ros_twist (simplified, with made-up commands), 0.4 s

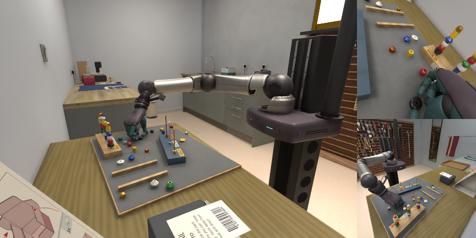R 653 -110 8, -7 8 -99, 71 70 0, 16, tips 17 25 106, 17 68 108, 6 44 74, -10 40 66, -21 39 59. Base. Camera 704 667 334, -27 -92 -30, -96 29 -2

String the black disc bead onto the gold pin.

twist: {linear: {x: 0.000, y: 0.000, z: -0.002}, angular: {x: 0.00, y: 0.00, z: 0.00}}
gripper: {position: 0.008}
thumb: {thumb_x: -0.001, thumb_y: 0.008, thumb_z: 0.000}
index: {index_x: 0.001, index_y: -0.013, index_z: 0.000}
middle: {middle_x: 0.000, middle_y: 0.000, middle_z: 0.000}
ring: {ring_x: 0.000, ring_y: 0.000, ring_z: 0.000}
little: {little_x: 0.000, little_y: 0.000, little_z: 0.000}
cmd_vel: {linear: {x: 0.000, y: 0.000}, angular: {z: 0.000}}
